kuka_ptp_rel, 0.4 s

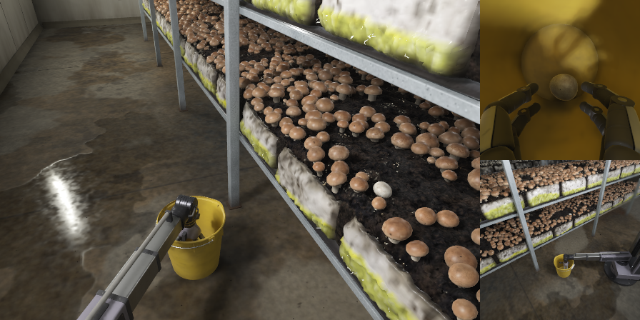R joints -7 153 155 0 -90 90, 831 99 106, 0 0 -100, 13 -99 0, 66, tips 19 -41 146, 18 41 147, -18 41 147, -18 -42 147. Torso joints 22. Camera 17 -509 1193, 76 36 -54, 42 -91 0

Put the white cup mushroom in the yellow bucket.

GRIP(66.3)
SET_torso({t1 26.8})
